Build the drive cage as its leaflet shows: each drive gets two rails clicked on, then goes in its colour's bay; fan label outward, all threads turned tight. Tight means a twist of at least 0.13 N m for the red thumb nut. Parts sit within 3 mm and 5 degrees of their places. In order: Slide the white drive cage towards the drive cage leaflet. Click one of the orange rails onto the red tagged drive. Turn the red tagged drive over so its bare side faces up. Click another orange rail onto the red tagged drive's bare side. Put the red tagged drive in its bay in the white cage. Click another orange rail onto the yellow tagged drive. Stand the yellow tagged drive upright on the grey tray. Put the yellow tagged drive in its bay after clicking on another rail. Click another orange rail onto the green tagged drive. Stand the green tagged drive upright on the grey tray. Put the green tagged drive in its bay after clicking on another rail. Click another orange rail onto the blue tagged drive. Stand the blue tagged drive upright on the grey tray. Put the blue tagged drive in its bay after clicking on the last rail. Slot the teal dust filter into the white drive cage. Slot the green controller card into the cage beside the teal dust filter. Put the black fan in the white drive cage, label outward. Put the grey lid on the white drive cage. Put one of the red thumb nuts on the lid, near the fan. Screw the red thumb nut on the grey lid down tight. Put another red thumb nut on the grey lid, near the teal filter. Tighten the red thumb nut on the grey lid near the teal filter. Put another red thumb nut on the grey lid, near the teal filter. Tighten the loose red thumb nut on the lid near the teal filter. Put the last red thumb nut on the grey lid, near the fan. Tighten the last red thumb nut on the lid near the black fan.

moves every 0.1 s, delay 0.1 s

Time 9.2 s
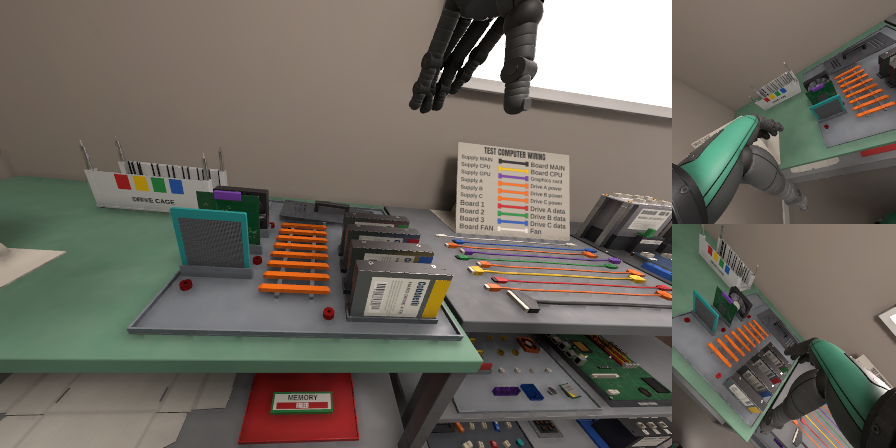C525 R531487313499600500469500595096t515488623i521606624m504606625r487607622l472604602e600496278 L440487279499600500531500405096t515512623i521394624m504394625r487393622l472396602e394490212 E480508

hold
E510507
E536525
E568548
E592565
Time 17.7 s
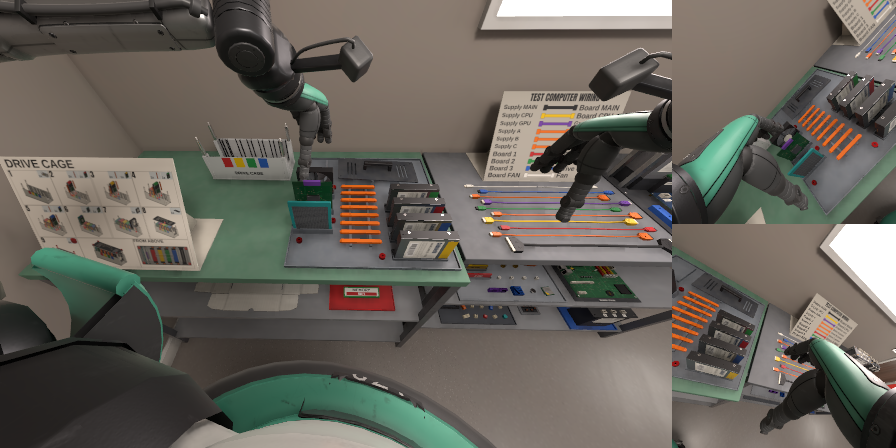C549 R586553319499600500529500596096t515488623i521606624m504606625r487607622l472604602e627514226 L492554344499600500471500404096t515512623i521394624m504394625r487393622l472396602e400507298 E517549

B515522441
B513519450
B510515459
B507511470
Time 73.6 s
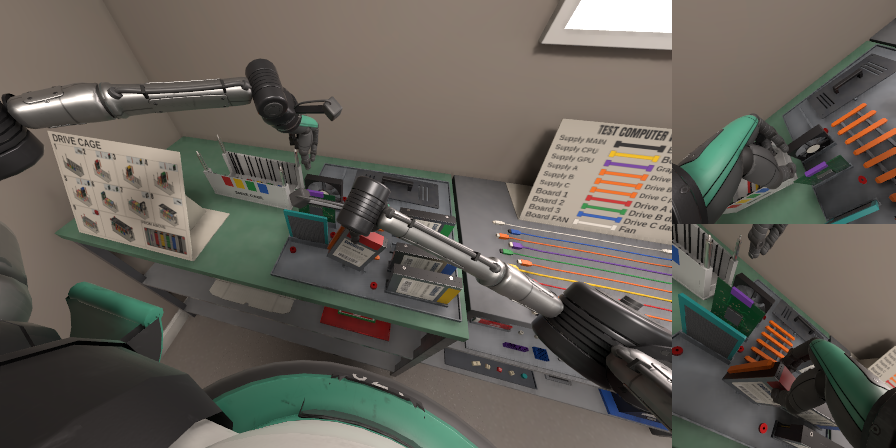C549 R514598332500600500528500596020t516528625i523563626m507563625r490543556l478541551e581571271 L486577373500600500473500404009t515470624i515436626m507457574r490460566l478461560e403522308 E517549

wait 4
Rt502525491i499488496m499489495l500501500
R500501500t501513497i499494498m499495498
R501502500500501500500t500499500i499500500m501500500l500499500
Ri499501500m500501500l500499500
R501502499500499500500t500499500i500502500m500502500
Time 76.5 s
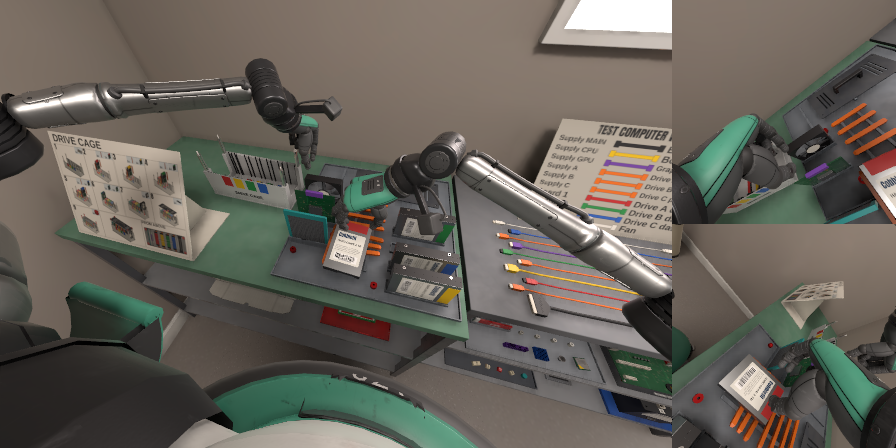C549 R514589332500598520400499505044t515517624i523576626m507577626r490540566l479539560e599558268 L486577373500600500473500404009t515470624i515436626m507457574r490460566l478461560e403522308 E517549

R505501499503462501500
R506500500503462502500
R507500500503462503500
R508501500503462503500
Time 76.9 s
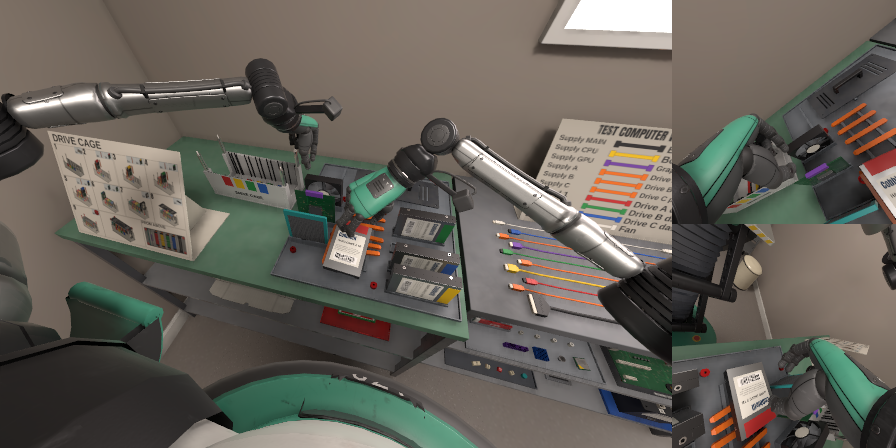C549 R515589332488597522410498457044t515517624i523576626m507577626r490540566l479539560e593557273 L486577373500600500473500404009t515470624i515436626m507457574r490460566l478461560e403522308 E517549

R508502500503462502500
R507501500503463502500
R506501500502470502500e484485514
R505501500501479501500e491483511
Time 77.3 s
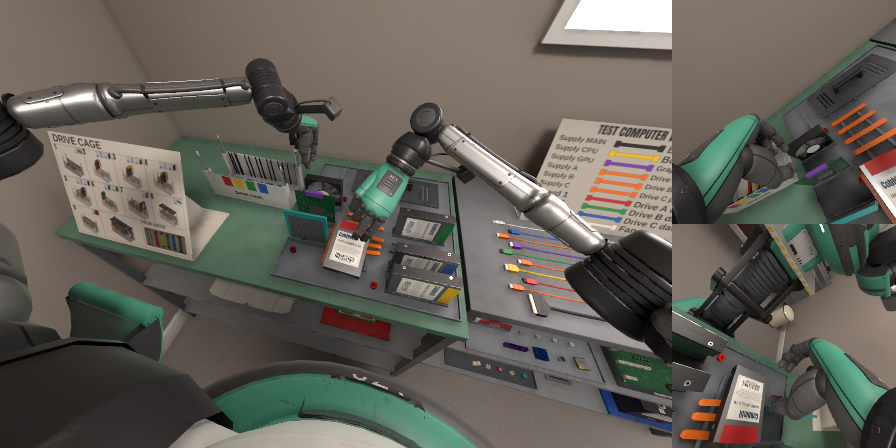C549 R518589331470594514454499411044t515517624i523576626m507577626r490540566l479539560e585554280 L486577373500600500473500404009t515470624i515436626m507457574r490460566l478461560e403522308 E517549

R503500500501489500500e495489507
hold
R500500499500499499500
R500500499500500499500
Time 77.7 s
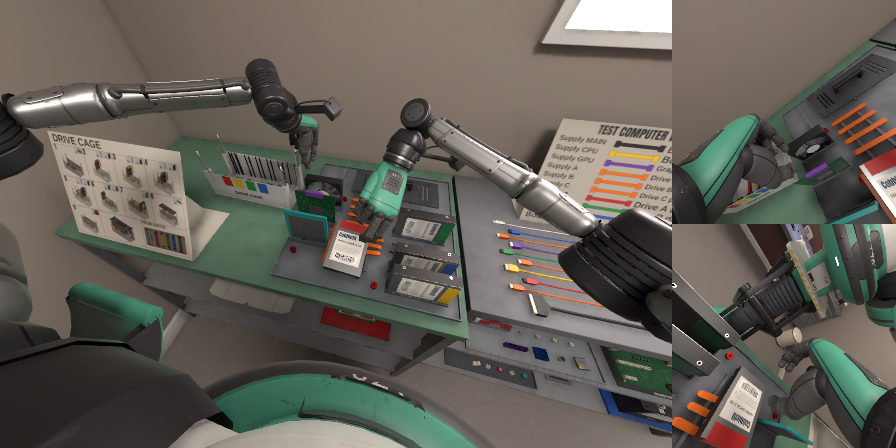C549 R519589331466594509472500404044t515517624i523576626m507577626r490540566l479539560e582550282 L486577373500600500473500404009t515470624i515436626m507457574r490460566l478461560e403522308 E517549

R500500500
hold
R502500499 L501500499t500502500i500498500
R509499496 L508501495497500502500t500508500i500492500
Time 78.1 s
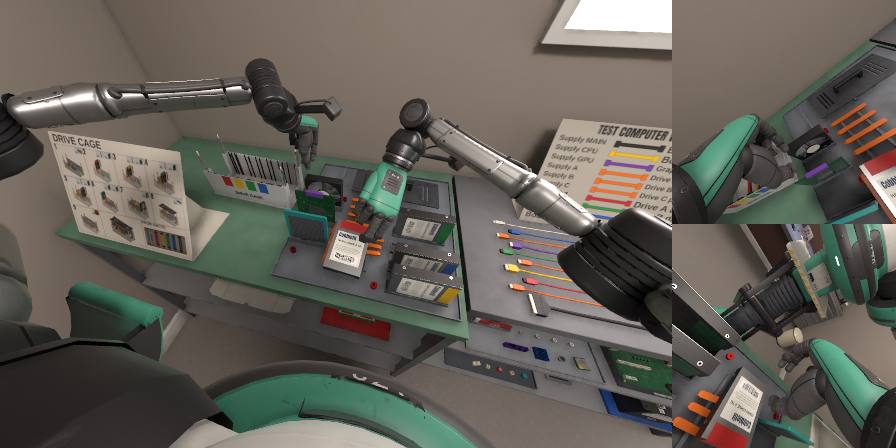C549 R519590331467594509473500404044t515517624i523576626m507577626r490540566l479539560e582550283 L486577373500600500473500404009t515470624i515436626m507457574r490460566l478461560e403522308 E517549

R519498491 L517503489493500504500t500513500i500487500
R534496485 L529505482488499506500t500512500i500487500
R545495481e539494478 L537507476485499507500
R550494479e542488475 L539509476484499508500
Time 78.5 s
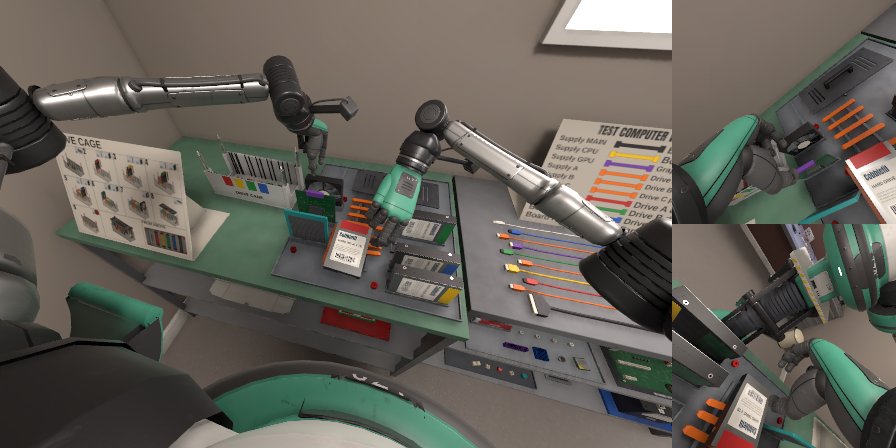C549 R528589327467594510472500404044t515517624i523576626m507577626r490540566l479539560e590551278 L493579368495599490474489404026t515481625i515425626m507457574r490460566l478461560e411521313 E517549

R551494478e538490472 L536512479484499509500
R550495477e534493470 L530516483484500509500t500501500
R546494479e531486471 L525518489484500508500
R536496483e523487477 L519523495484500508500
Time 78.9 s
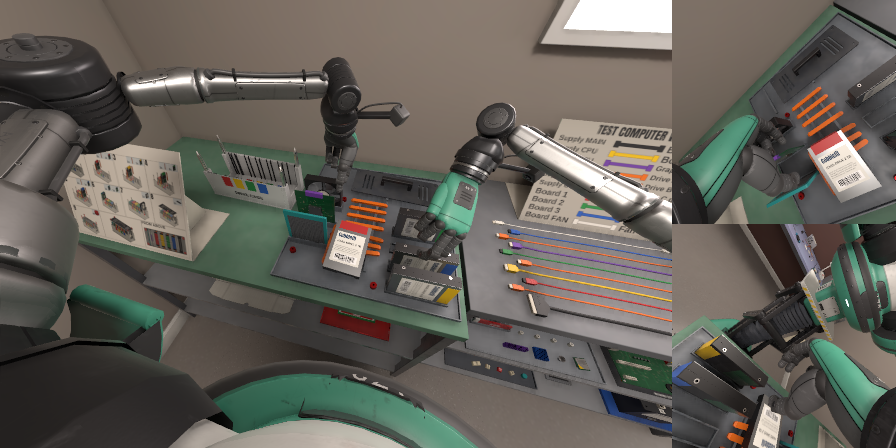C549 R549586318467594510472501404044t515517624i523576626m507577626r490540566l479539560e606547266 L507584358482593467478463410031t515484625i516421626m507457574r490460566l478461560e429521321 E517549

R525496489e513492486 L516526500485500508500
R513498495 L513529503485500509500
R504500499499500500500 L511531504485500508500
L508531503489500506500
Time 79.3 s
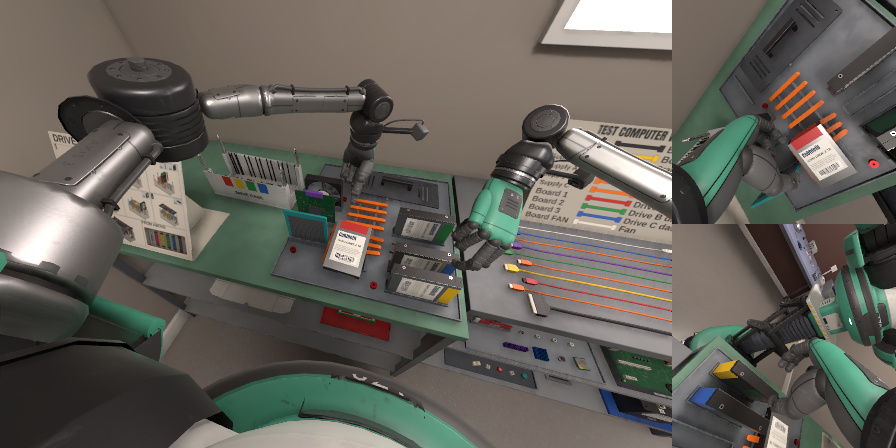C549 R561585312467594510473501404044t515517624i523576626m507577626r490540566l479539560e614543258 L514594356470579446485440421031t515485625i516421626m507457574r490460566l478461560e449527324 E517549

L504531502494500504500
L501527501
L500522500
L499512500
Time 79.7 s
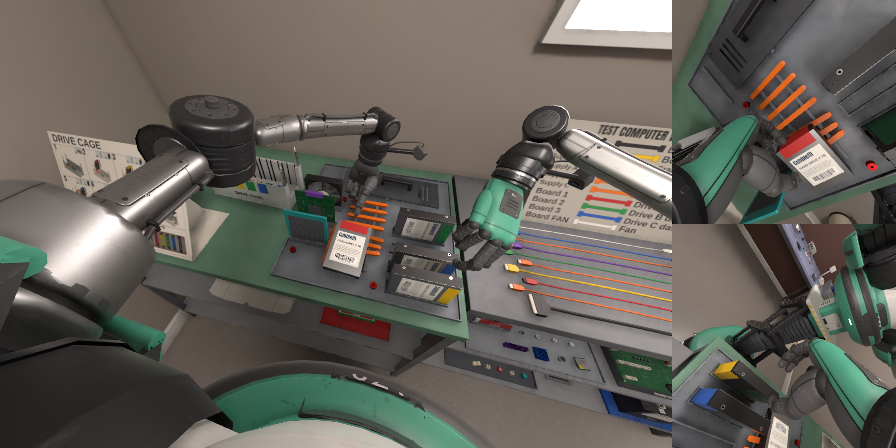C549 R561585312467594509472500404044t515517624i523576626m507577626r490540566l479539560e613543258 L517607356465569437489430429031t515485625i516421626m507457574r490460566l478461560e462536322 E517549

hold
hold
L500500500
hold
hold
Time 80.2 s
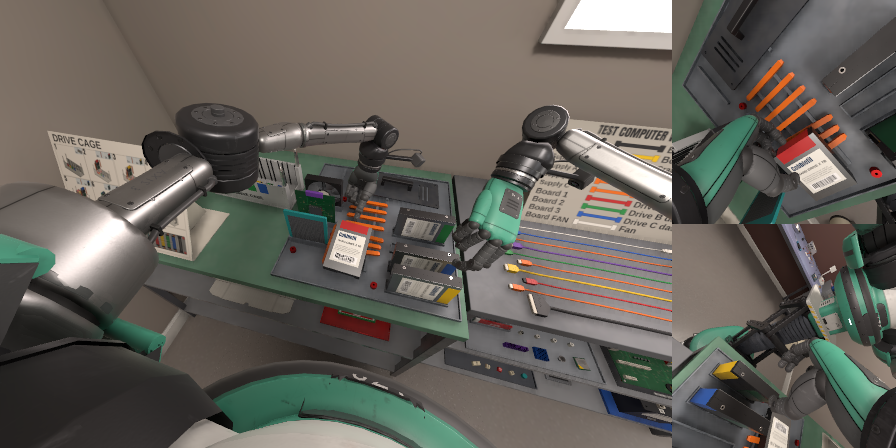C549 R561585312467594509472500404044t515517624i523576626m507577626r490540566l479539560e614543258 L517610356466570437489431429031t515485625i516421626m507457574r490460566l478461560e462538322 E517549

L499505500
L499511499e502502499
L498514498499499500500
L498515499
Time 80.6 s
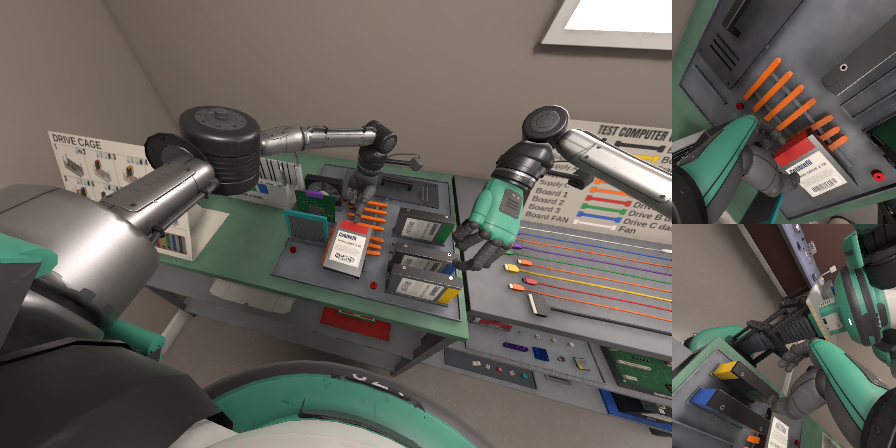C549 R561585312467594510472500404044t515517624i523576626m507577626r490540566l479539560e614543258 L517613356466570437489430429031t515485625i516421626m507457574r490460566l478461560e462539322 E517549

L499514498
L499511498
L499509500
L500508500
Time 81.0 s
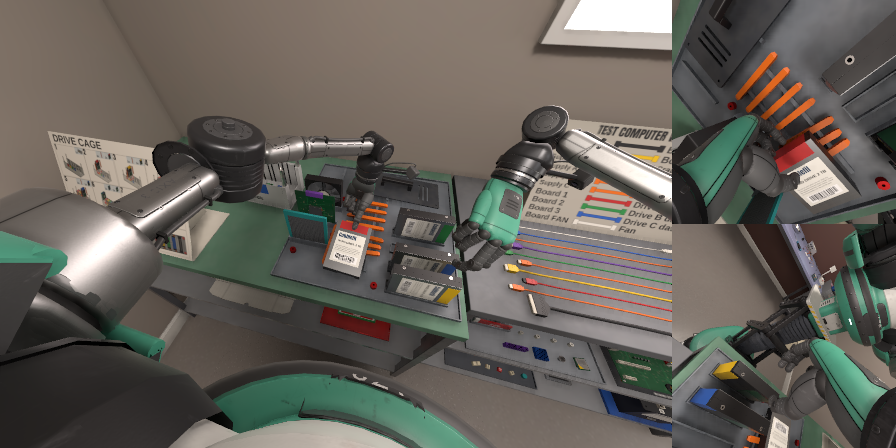C549 R561585312467594509472500404044t515517624i523576626m507577626r490540566l479539560e614543258 L516619355466569436490430429031t515485625i516421626m507457574r490460566l478461560e463542321 E517549

hold
L500501500
hold
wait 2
L499500497
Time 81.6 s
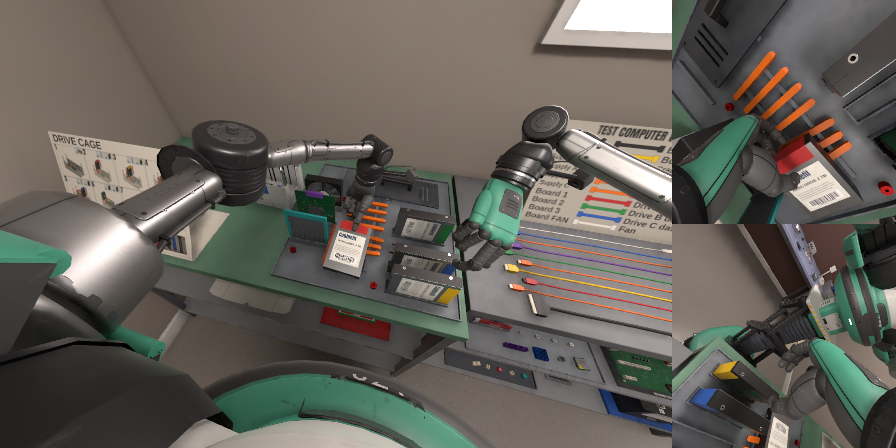C549 R561585312467594510472500404044t515517624i523576626m507577626r490540566l479539560e614543258 L516621355466569436490430429031t515485625i516421626m507457574r490460566l478461560e464543321 E517549

L498500495
L498500494
L498500493
L498500492
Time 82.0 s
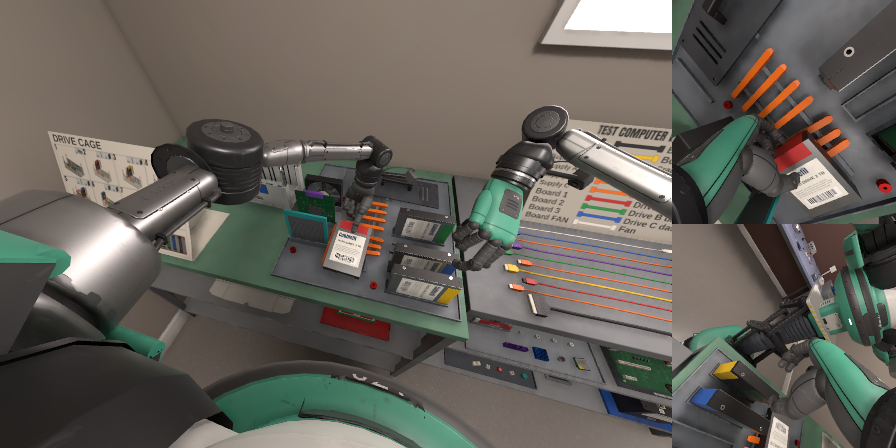C549 R561585312467594509472500404044t515517624i523576626m507577626r490540566l479539560e614543258 L516621354466569436490430429031t515485625i516421626m507457574r490460566l478461560e462543321 E517549

L498499492
L500495493i499501500
L501490494
R500499499 L501486494i500504500
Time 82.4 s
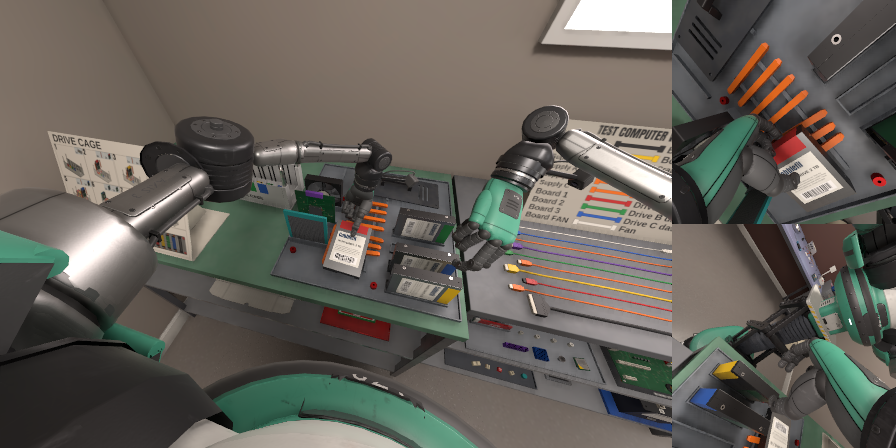C549 R561585312467594509472500404044t515517624i523576626m507577626r490540566l479539560e614543258 L515621351466569436490430429032t515485625i515419626m507457574r490460566l478461560e459542322 E517549

L501484493
L501483492i501505500e494488503
L501483492i500505499
L501484492i500506499
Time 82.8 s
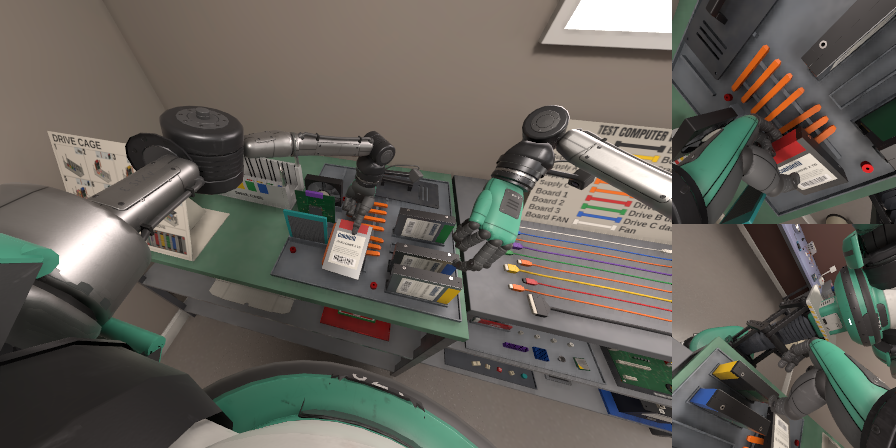C549 R561585312467594509472500404044t515517624i523576626m507577626r490540566l479539560e614543258 L515614348466570437490430429032t515485625i515419626m507457574r490460566l478461560e456538323 E517549

L500486494t500497500i500501500
L500492496t500495500i500499500
hold
Lt500496500i501500500
